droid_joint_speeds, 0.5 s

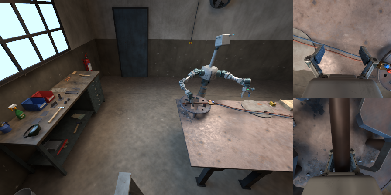R joints 63 48 -60 73 -88 77 -81, 587 -292 92, 8 44 -90, 98 11 15, 11. L joints 86 45 -55 86 -118 103 45, 627 332 350, 41 11 -91, 25 -97 0, 96. Torso joints 336. Base. Camera 2122 -824 1333, -80 -11 -60, -13 99 0

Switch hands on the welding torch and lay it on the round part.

[0.01, -0.02, -0.02, 0.00, -0.04, 0.01, -0.01, 0.48, 0.00, 0.00, 0.00, -0.01, 0.00, 0.00, 0.00, 0.00, 0.000, 0.000, 0.000, 0.000]
